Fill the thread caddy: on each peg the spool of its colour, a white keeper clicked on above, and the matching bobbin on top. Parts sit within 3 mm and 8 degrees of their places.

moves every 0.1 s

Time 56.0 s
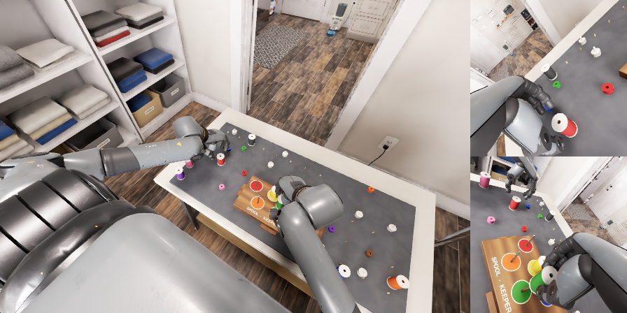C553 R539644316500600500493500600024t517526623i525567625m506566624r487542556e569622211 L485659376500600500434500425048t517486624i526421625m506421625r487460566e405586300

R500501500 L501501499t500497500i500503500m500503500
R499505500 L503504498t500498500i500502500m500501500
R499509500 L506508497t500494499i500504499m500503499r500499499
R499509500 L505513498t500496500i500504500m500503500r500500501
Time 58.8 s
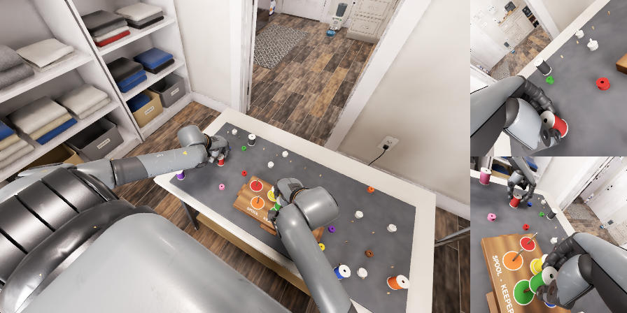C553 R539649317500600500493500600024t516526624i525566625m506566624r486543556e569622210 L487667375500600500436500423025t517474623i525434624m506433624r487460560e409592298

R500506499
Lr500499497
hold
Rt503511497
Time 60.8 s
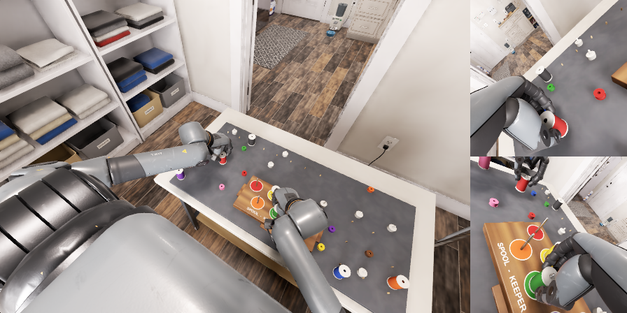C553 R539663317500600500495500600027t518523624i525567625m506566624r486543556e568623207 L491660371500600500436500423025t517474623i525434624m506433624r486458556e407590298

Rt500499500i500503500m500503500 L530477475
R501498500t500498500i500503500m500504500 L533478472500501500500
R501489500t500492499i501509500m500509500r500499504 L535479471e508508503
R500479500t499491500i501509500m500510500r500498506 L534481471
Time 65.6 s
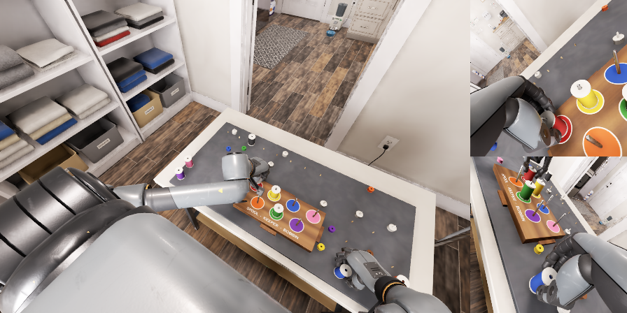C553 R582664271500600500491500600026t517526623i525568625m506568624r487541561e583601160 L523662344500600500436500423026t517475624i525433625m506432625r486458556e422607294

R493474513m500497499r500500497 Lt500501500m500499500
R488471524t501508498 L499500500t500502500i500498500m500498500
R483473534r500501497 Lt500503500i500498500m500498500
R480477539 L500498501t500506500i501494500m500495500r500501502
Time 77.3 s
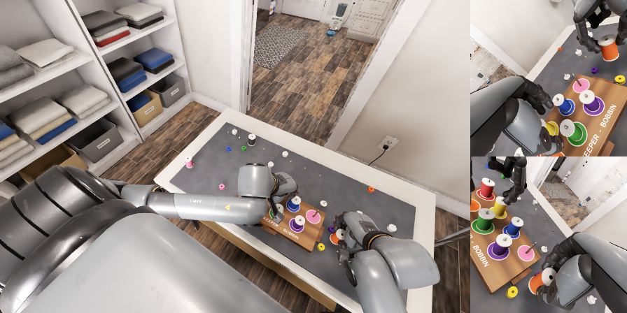C553 R576648293500600500515501599024t517526623i525566624m506567625r486543556e577616179 L535646319501600500418501443048t516485624i526421625m506421625r487460566e427608299

R455490528500493501500 L454500530500492501500
R455490528501493500500 L454501530500491501500
R455490529501494500500 L454503530500491500500
R455491529500494500500 L454503530500492500500e468471491
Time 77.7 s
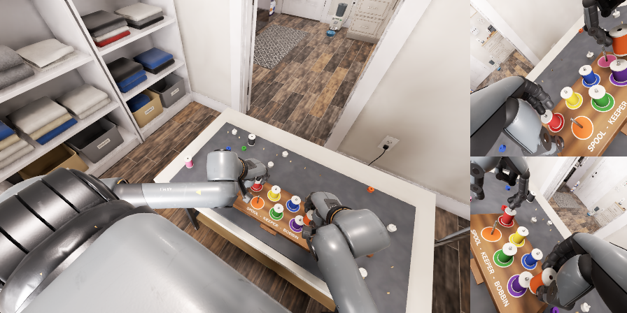C553 R556644306500600500506500600024t517526623i525566624m506567625r486543556e574621195 L515646332501600500426500433048t516485624i526421625m506421625r487460566e410597294

R454492529500494500500 L454504530500491500500e471470491
R455493528500495501500 L455505530500491500500e476473490
R455494529500495501500e493500541 L454506530500491501500
R455496528500495500500e508493544 L455505529501491501500
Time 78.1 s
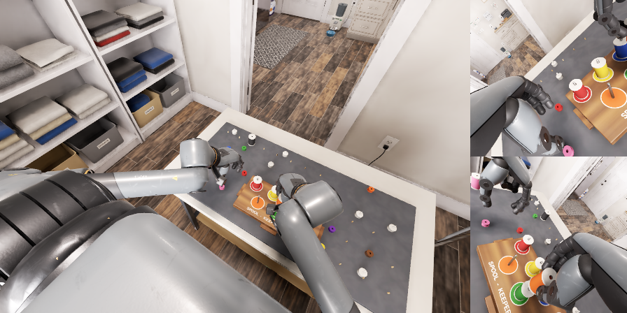C553 R536641318500600499498501600024t517526623i525566624m506567625r486543556e569622213 L495648345500600500435500424048t516485624i526421625m506421625r487460566e399584290

R459500526501495500500e515488543 L454506530501491500500
R466505522501496501500e513487536 L455507529500492500500
R476510515e512488526 L455507529500492501500
R487512508500499501500e511491515 L454507530501492501500
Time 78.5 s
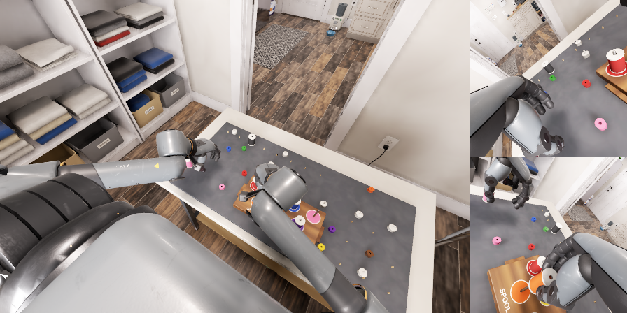C553 R523644326500600500493500600024t517526623i525566624m506567625r486543556e575617229 L475651358500600500445500416048t516485624i526421625m506421625r487460566e394576286

R496508503e507495506 L455508529501492500500
L455509528500493500500
L459510526500494501500
L465510523501495501500
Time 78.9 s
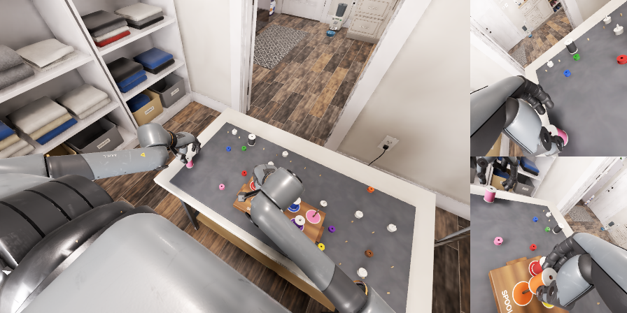C553 R522645327500600500493500600024t517526623i525566624m506567625r486543556e576615231 L457656370500600500454500411048t516485624i526421625m506421625r487460566e392571286

L476511516501496500500
L486511509
L495507503500499501500
hold
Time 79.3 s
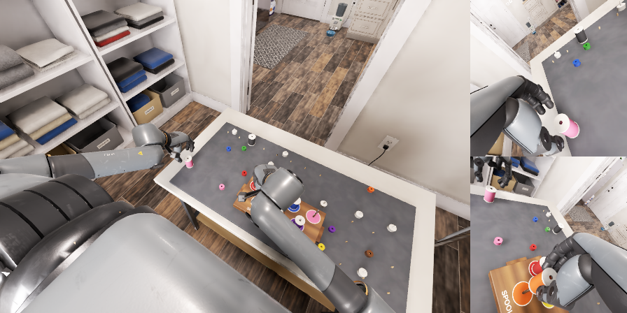C553 R523645327500600500493500600024t517526623i525566624m506567625r486543556e576615230 L451659373500600500456500410048t516485624i526421625m506421625r487460566e392572286

hold
hold
Rt502510498
hold
R501501499 L502502499t500495500i500505500m500505500
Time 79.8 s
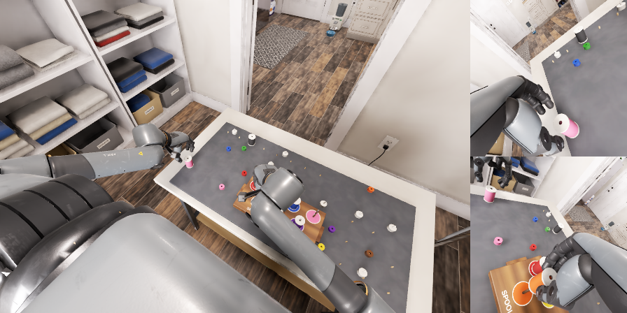C553 R523645327500600500493500600024t517526623i525566624m506567625r486543556e576615230 L452659373500600500456500410048t516485624i526421625m506421625r487460566e392572286

R502503499 L505506497t501496500i500502500m500502500
R501505500 L506511497t500498500i500502500m500502500
R500505500 L504516498t500499500i500502500m500501500
R500505500 L501517499t500495499i500504499m500504499r500500499
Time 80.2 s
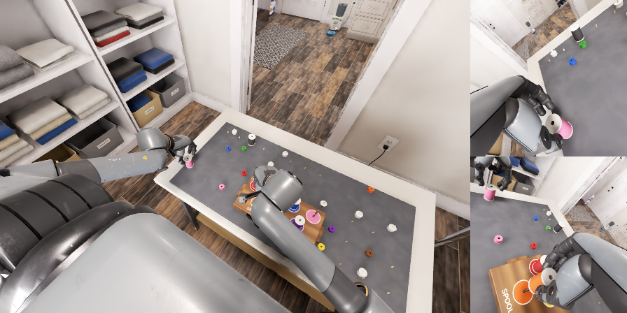C553 R523647326500600500493500600024t518526623i525566624m506566625r486543556e576616230 L453664372500600500456500410042t517482624i526424625m506424625r487460566e394577285

R500506500 L500513500t500499500i500501500m500501500r500500501
R500506500 L500507500t500495499i500503499m500503499r500500499
Lt500501500i500500501m500500501r500500501
Lm500501500
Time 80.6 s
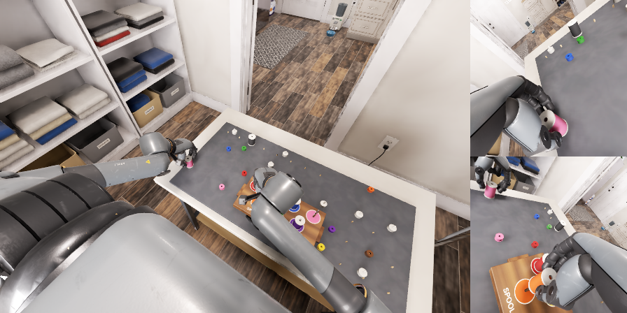C553 R523649326500600500493500600024t518526623i525566624m506566625r486543556e576616229 L454667372500600500456500410035t517478623i526427624m506427624r487460566e395580285

Li500499500m500499500
hold
R500505500t500510498i500496499 L499500500500499500500t500496501i499507500m500505500
R500516500 L499500500500498500500i500505500m500505500
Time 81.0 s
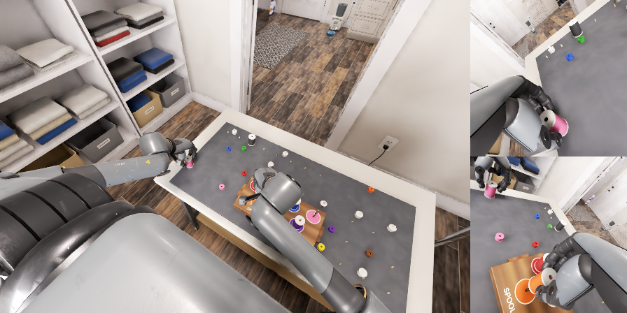C553 R523650327500600500493500600024t518526623i525566624m506566625r486543556e576616229 L453667372500600500457500410036t517479623i526427625m506427624r487460567e395580285

R500524500 L500500500500498500500t500496500i500505500
R500526500 Lt500495500i499506500m500505500
R500522499 Lt500495500m500505500
R500515499 Lt500500499i500500499m500505500
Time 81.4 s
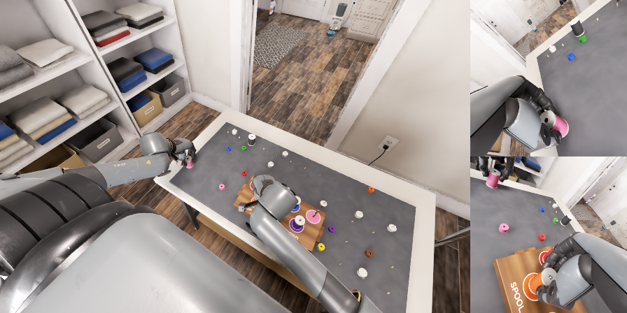C553 R523661326500600499493500600024t517526623i525566624m506566625r486543556e575617227 L453667372500600500458500409026t516476624i525433625m506433625r487460567e395581284

R500507500 Lt501497499i500503499m500500499
Lt501492498i500504499m500501499r500500499
Lt501490498i500505499m500502499r500500497
hold
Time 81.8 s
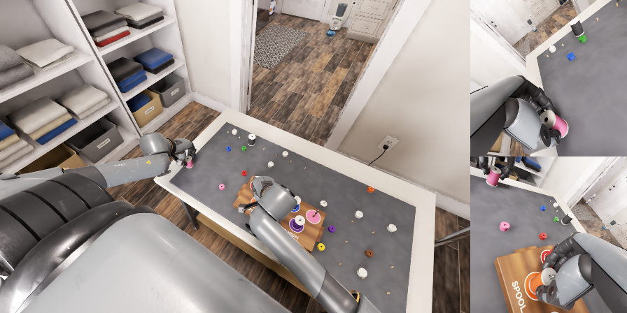C553 R523662327500600500493500600024t517526623i525566624m506566625r486543556e574617227 L453667372500600500458500409025t517475623i525433625m506433624r487460565e395581284

Li500505499r500500497
Rt500505499i500498500m500497499 Li500506499m500503499r500500497
R500500500500502500500t499500500i500499500m500499500 Lr500500497
Rt500499500i500501500m500501500 L501495499r500500497
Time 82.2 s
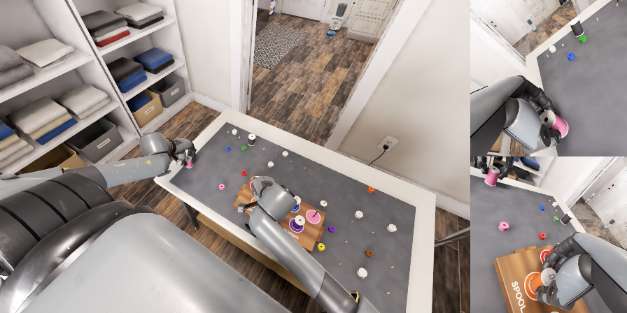C553 R523662327500600500494500600025t517525624i525567625m506567625r486543556e574617227 L453667372500600500458500409025t517475623i525433625m506433624r487460562e395581284

Rt500499500i500502500m500502500 L502485499r500500497
Rt500498500i500503500m500503500 L511477495500502500500t501491499m500504499
Rt500498500i500503500m500503500 L524474488500503500500r500499497
R501493500t500494500i501506500m500507500r500499504 L536476482500504500500t501490498
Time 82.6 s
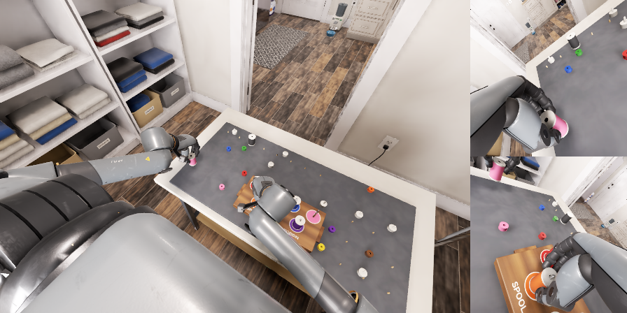C553 R523662326500600499495501600031t517522624i526570625m506570625r486543556e574617227 L461658369500600501456501410025t516475624i525434625m506434624r487459558e394577284

R501482500t500496500r500499505 L542479479500505500500
R505473499r500500506 L544483477499506500500t501489497i499507498r500499499
R512467497i500502500m500501500r500499506 L545485477499506500500m500504498e506506510
R525471495r500499505 L546487477500506500500r500499499e508509512
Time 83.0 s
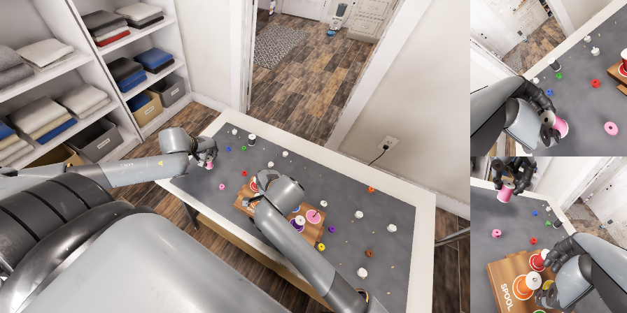C553 R527649326499600500495500600040t517519624i526575625m506575625r487541564e577617227 L480651359500600500448500414024t516475623i525434625m506434624r487458557e395579286

R540483492r500499504e526493487 L546488478500507500500t502489498e511513512
R550494490e530492479 L546488477500507499500e514517512
R553499489e529491476 L547489477500506499500e517519514
R553502489 L547490476499507500500
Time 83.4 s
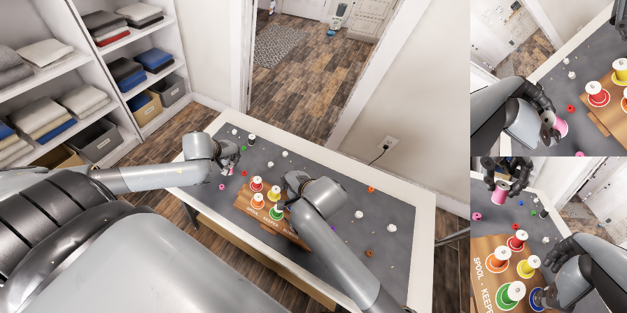C553 R548647322499600500495500600040t517519624i526575625m506575625r487541566e588613219 L500646349500600501440500420024t516475624i525434625m506434624r486458556e401586292

R551504490 L546491477499507500500
R552506490 L546492477500507500500
R552506490500499500500 L546492476500507499500
R552506489 L546493476500507499500
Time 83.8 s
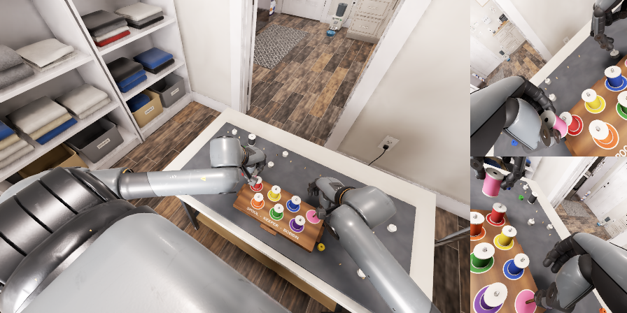C553 R570649317499600500494500600040t517519624i526575625m506575625r487541567e598608208 L520642339500600500432500427024t516475624i525434625m506434624r486458556e413596299

R551507489 L547494476500507500500
R551508489 L547494477500507500500
R551509489 L546495477500506500500e541516514
R552509489 L546496477500506500500
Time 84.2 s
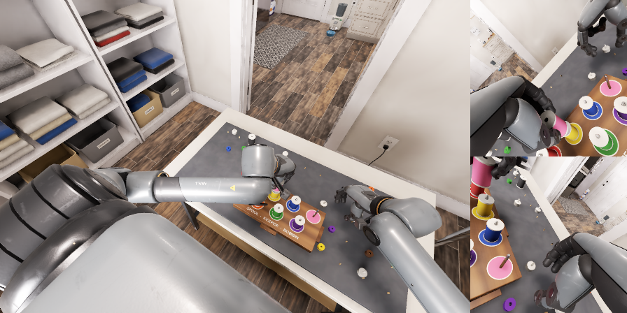C553 R590652313499600500494500600040t517518624i526575625m506575625r487541567e606601200 L537640330500600501426500433024t516475624i525434625m506434624r486458556e430605305

R552509490 L547497476500506500500
R552510490500499499500 L547499476499506499500
R550510490 L546501477500506499500
R550510490 L543503478500505500500
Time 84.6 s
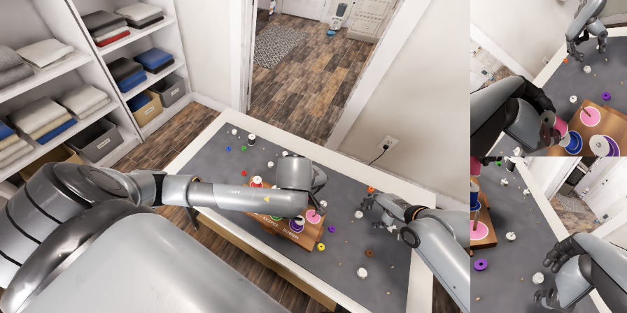C553 R615657309500600500493500600040t517519624i526575625m506575625r487541567e611594197 L560640319500600500420500440024t516475624i525434625m506434624r486458556e449610307

R551512489 L538506480500504500500e537503501
R547512490 L528510485500503499500
R542512491 L517513491500502499500
R532512494 L507511496
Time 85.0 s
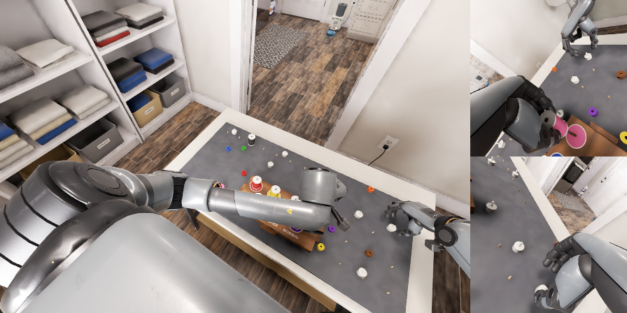C553 R635662305500600500493500600040t517518624i526575625m506575625r487541567e614590198 L571645313500600500418500443024t516475624i525434625m506434624r486458556e461612307

R519512496 L501505499500501499500
R509509498
R503504499
hold
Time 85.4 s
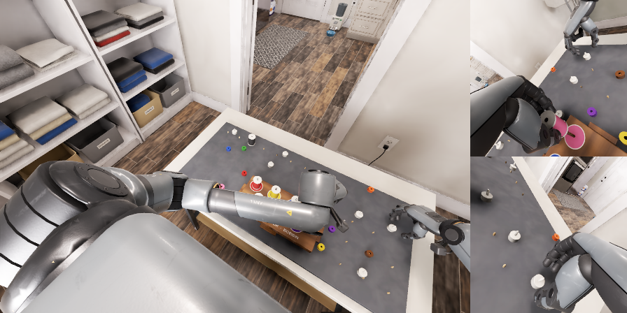C553 R639665304500600500493500600040t517518624i526575625m506575625r487541567e614590200 L571645313500600501417501444024t516475624i525434625m506434624r486458556e461612307

hold
hold
R500501502m500499500 L499502501
R500504503t500505499i500498499m500497499r500500499 L499504501
R499508504t500501500i500499500m500499500r500499500 L499505500
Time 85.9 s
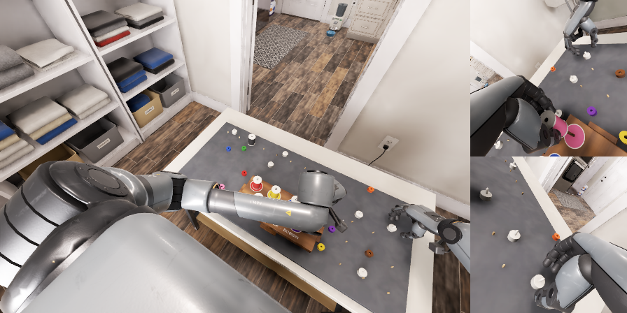C553 R639666305500600500493500600039t517519623i526575624m506574625r487541566e614591201 L571646314500600500417501444024t516475624i525434625m506434624r486458556e461612307

R499512503t500504500i500498500m500498500 L500505500
R500515501t500499500i500500501m500501500r500500501 L500506500
R500516500t500499500 L500506500
R499512500m500501500 L500504499
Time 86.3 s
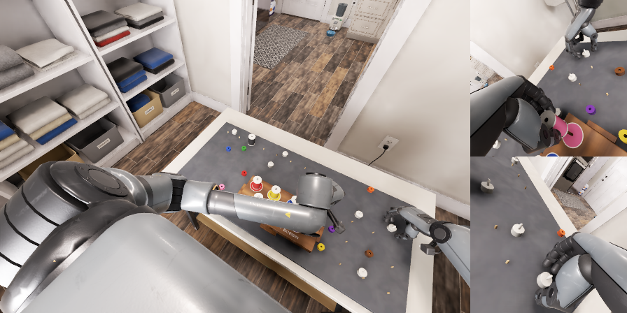C553 R639672305500600500493500600036t517521623i526574625m506574625r487540567e612593203 L571649314500600500417501444024t516475624i525434625m506434624r486458556e461612306

R500507500500500500500
R500503500
hold
Ri500501500
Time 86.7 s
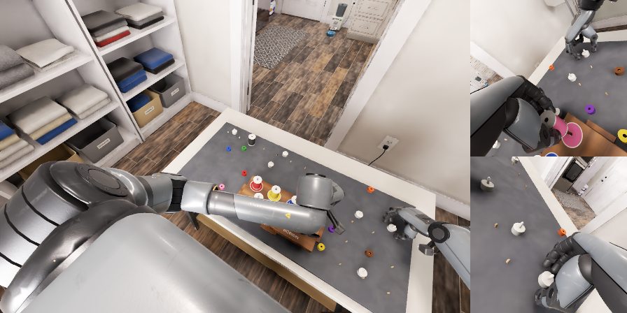C553 R639674306500600500493500600037t517520623i526573625m506574625r487540567e612594204 L571649313500600501417501444024t516475624i525434625m506434624r486458556e461612306

hold
Rt500502500i500497500m500497500 L500502501
R500501499499501500500t500505500i499495500m500495500 L500511501
R500499499499502500500 L500521501
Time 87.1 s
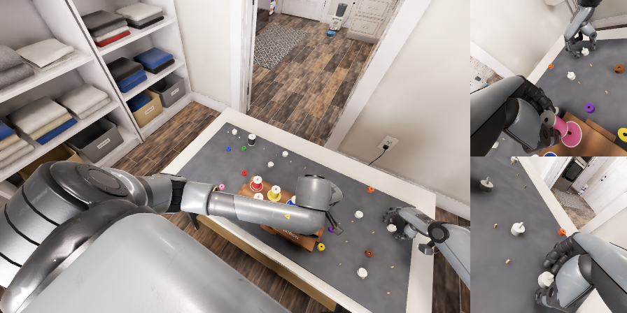C553 R639674306500600500494500600032t517523623i526571625m506571625r487540567e612594204 L571652314500600500417501444024t516475624i525434625m506434624r486458556e461613305

R500499499499502500500t500504500i499493500m500495500 L500526501
R500499500500501500500t500503500i499494500m500495500 L500524501
Rt500503500i499494500m500495500 L500517500
Rt500503500i499493500m500495500 L499510500
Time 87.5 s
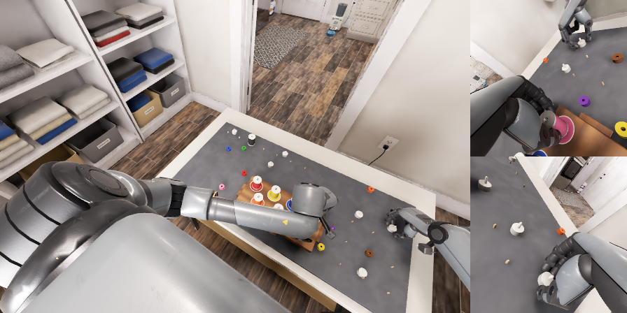C553 R639673305500600500495500600021t517527623i525563625m506565625r487540567e612594204 L571661314500600500417500444024t516475624i525434625m506434624r486458556e460614303

Rt500503500i499493500m500495500
Rt500501500i499493499m500495500 L500501500
Ri500497499m500499500
Rt501505499i500497499m500499499r500500499 L500500500
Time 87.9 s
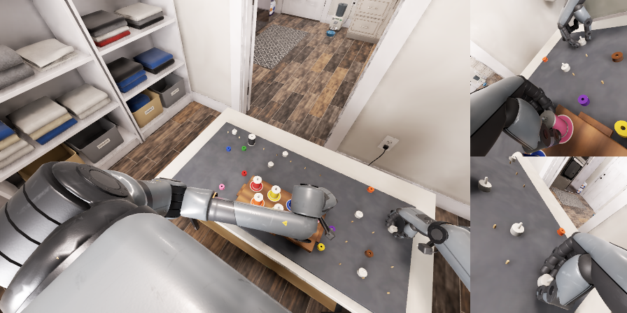C553 R639673305500600500495500600019t516525624i525559625m506562625r487540567e612594204 L571662314500600500417501444024t516475624i525434625m506434624r486458556e460614303

Rt501510497i500496498m500498498r500500497 Lt502491498i500505499m500502500
Rt501513497i500494498m500496498 L500500500500501500500t501497500i500502500m500501500
R500499500t501511497r500500497 L500500500500502500500t500501500i500499500m500499500
Rm500495498r500500497 L500500500500502500500t500501500i500499500
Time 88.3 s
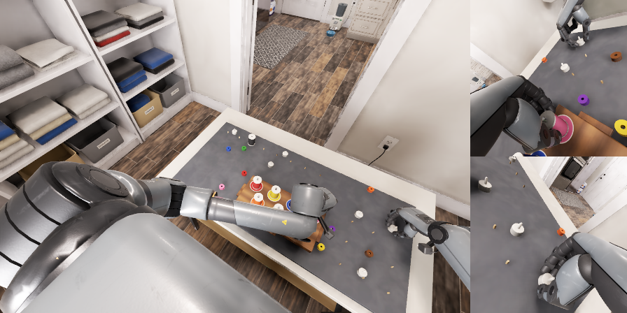C553 R639673305500600500495500600016t517528623i525559625m506562624r487540564e612594203 L571662314500600500416501445027t516476624i525433625m506433624r486458556e460614303

R500498499t501510498r500500497 Lt500502500i500498500m500498500
R497490500r500500497 Lt500502500i500498500m500497500
R491481501500501500500 L500497500t500506500i501493500m500494500r500501502
R477478503r500500497 L500487500t500505500m500494500r500501505e500496506
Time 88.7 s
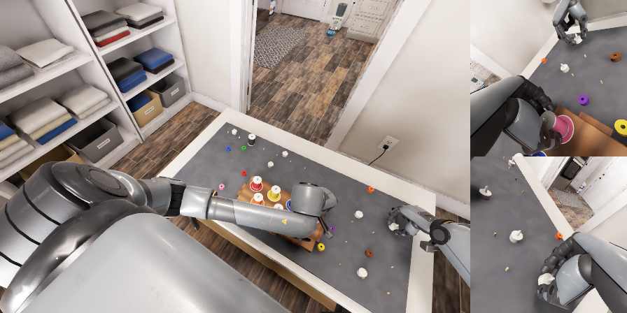C553 R636668306500600500496500600016t517528623i525559625m506562624r487540560e613593201 L571661314500600500416500446035t516480624i526428625m506428624r487458557e459614303

R462479505500502500500 L499477501r500500506
R453480507500502500500 L498468509r500501505
R450481507500502500500r500501498 L496466520r500501505
R448483508500502500500 L493477535r500501504
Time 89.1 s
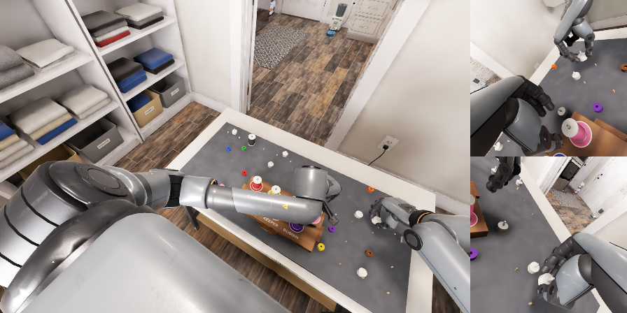C553 R618660308500600500498500600016t517528623i525559625m506562624r487541558e610595197 L570649318501600501416501446040t516482624i526425625m506425624r487459563e459611308

R449485508500503500500 L490493548500499501500
R449485508r500501499 L489502554t500499500r500500502
R448486508500502501500 L489506555500499500500
R447487508500502501500e487515510 L489510554
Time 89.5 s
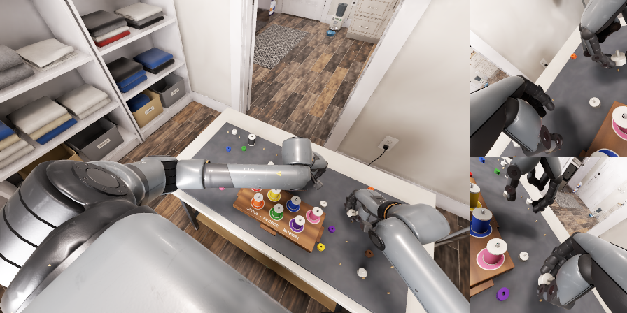C553 R593653312500600500503500600016t517528623i525559625m506562624r487542556e605602197 L565649343500600500416500445040t516482624i526425625m506425624r487459567e456606314

R448489507500502500500e487515512 L489512553
R453491507500502500500 L489513553
R459494506500502500500 L489514553500499500500
R470499504 L490515552
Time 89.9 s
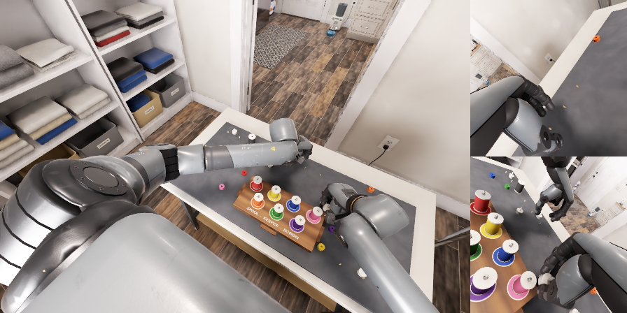C553 R576650314500600500505500600016t517528623i525559625m506562624r486542556e599608203 L561654362499600499417499445040t516481624i526425625m506425624r487459567e456601319

R481504502 L489517551501499499500
R492504501 L490518546
R498502500 L492517538501499500500
L495515526
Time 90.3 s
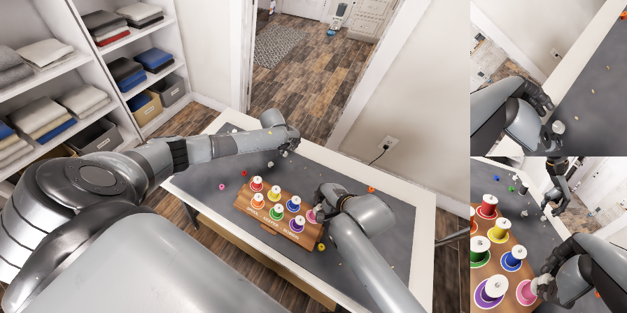C553 R570651314500600500505500600016t517528623i525559625m506562624r486542556e596610204 L557663384500600500417500444040t516481624i526425625m506425624r487459567e461597323

L497514514
L498508505
L500502501
hold
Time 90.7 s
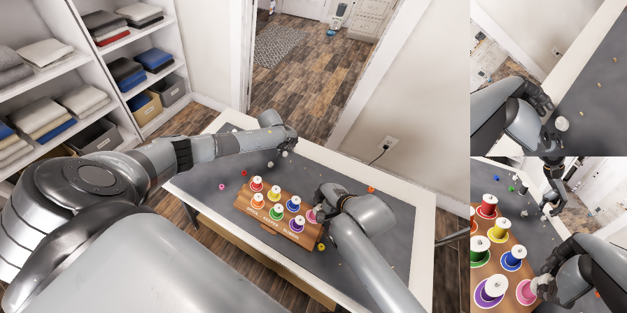C553 R570651314500600500505500600016t517528623i525559625m506562624r486542556e596610204 L556666386500600500417500444040t516481624i526425625m506425624r487459567e464597323

hold
R500503499 L502502499t500499499i500502499
R501506499 L503505499t500499500i500501500m500501501
R501506499 L503509499i500501500m500501500
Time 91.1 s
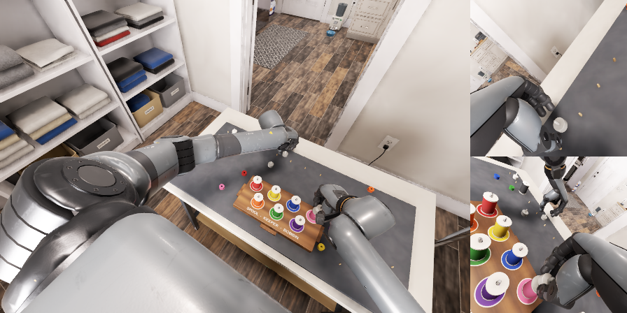C553 R571653314500600500505500600016t517528623i525559625m506562624r486542556e596610204 L557667386500600500417500444038t517480624i526426625m506426625r487459567e465597323

R500505499 L503512499
R499507500 L502514499
R500508500 L500515500
R500505499 L500512500
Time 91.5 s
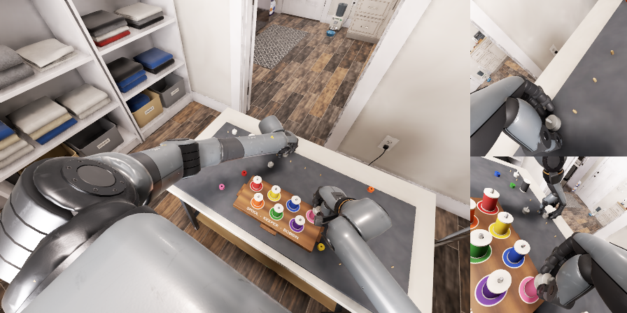C553 R571655314500600500505500600016t517528623i525559625m506562624r486542556e595611203 L558673386500600500417500444037t516480624i526426625m506426624r487459567e469598321

L500507500
L499504500
R500501500 Lt501498500
hold
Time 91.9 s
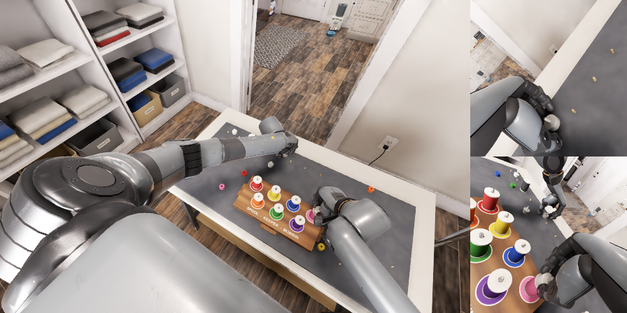C553 R571656314500600500505500600016t517528623i525559625m506562624r486542556e595611203 L558674386500600500417500444038t517481624i526426625m506426624r487459567e470598322

hold
R500500500500502500500t501507498i500495499m500496499 L499501499500499500500t500496500i500504500m500502500
R500500500500503500500t500503500i500498500m500499500 L499499499501497500500t500494500i499506500m500505500
Rt500499500i500501500m500501500 L500498500t500494500
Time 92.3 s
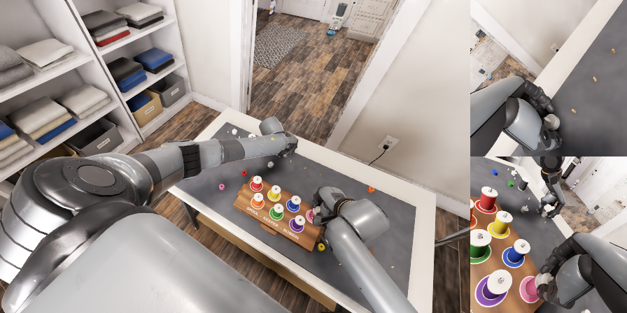C553 R571656314500600500508500600017t516528624i525560625m506563625r486542556e594611203 L558673386500600500419500442031t517478624i526431625m506429624r487459567e469599321

Rt500499500m500501500 Lt500494500i499506500m500505500
Rt500498500i500502500m500502500 Lt500495500i499506500m500505500
R500499500t500498500i500502500m500502500 Lt500495500i499506500m500505500
R500494500t500495500i501507500m500506500r500499502 Lt500495500i499506500m500505500
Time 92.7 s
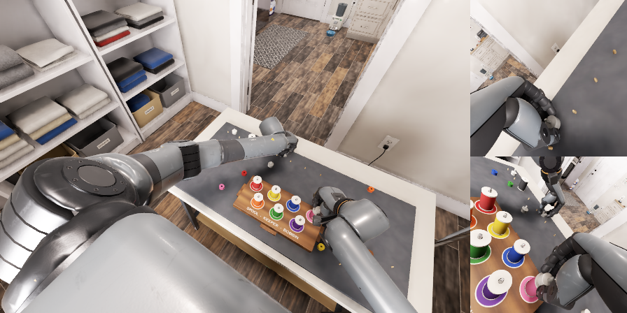C553 R570655314500600500508500600022t516526624i525563625m506565625r486542556e594611203 L558673386500600501419500442020t516472624i525437625m506435624r487459567e469599321

R500490500i501509499m500506500r500499505 Lt500500499i500501499m500505500
R500492500t500498500r500498507 Li500501499m500505500
R500497500r500498506 Lt501495499i500504499m500500499
Ri500501500r500499505 Lt501490498i499506499m500500499r500500499
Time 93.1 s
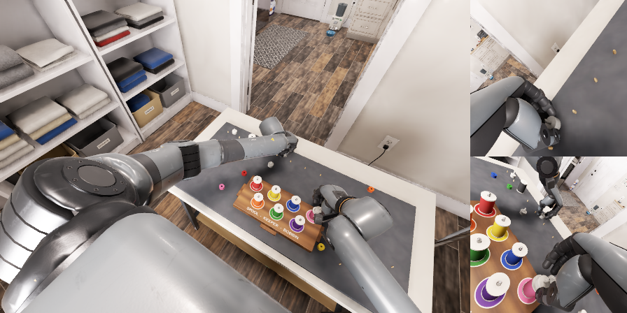C553 R571653314500600500508500600032t516523623i526571624m506571625r487540564e595611203 L558673386500600501419500442018t517473624i525438625m506438624r487459567e469599321

Lt501488498m500501499r500500497
R501500500t500504500i500498500m500497500r500501503 Lt501490498i499506499m500503499
R503497499t500505500i500495500m500494500 Lr500500497
R506495499t500505500 Li499507498r500500497
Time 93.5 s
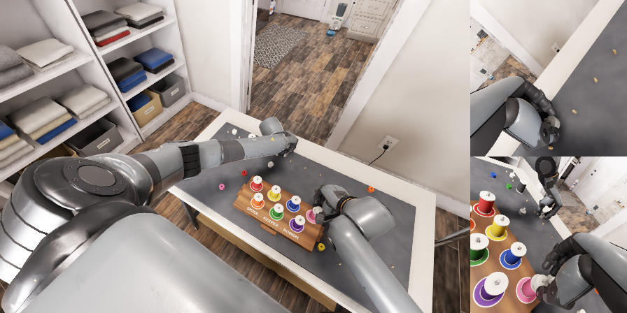C553 R572652314500600500508500600025t516526623i525568625m506567625r487540567e595611203 L558673386500600501419500442017t516471624i525438626m506437624r487459563e469599321

Rt500504500i500495500m500494500 Lr500500497
R501500500t500504500i500495500m500494500 Lr500500497
R500501500t500504500i500495500m500494500 Lt502490498r500500497
R500501500t500504500i500495500m500494500 Lm500503499
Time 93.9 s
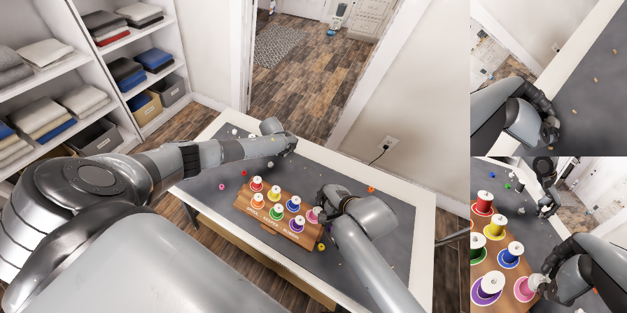C553 R572652314500600500508500600015t516530624i525563625m506561625r487541567e596610203 L558673386500600501419500442017t516471624i525438625m506437624r487459560e469599321

R500501500t500504500i500495500m500494500 Lr500499497
R500501500t500504500i500495500m500494500
R500501500t500504500i500495500m500494500 Lt501489497m500504498
R499502500t500504500i500495500 Lr500499499
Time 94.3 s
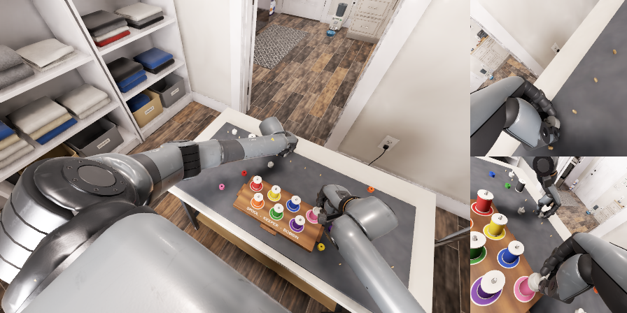C553 R572652314500600500508500600003t517535624i524556625m506553625r487541567e596610203 L558673386500600501419500442016t516471624i525438625m506438624r487458557e469599321

R499504500t500505500i499495500 Li499507498
R500506500t500505500i500496500
R500510499t501502499i500498499m500498499
R500514498t501505498i500498499m500497499r500500498
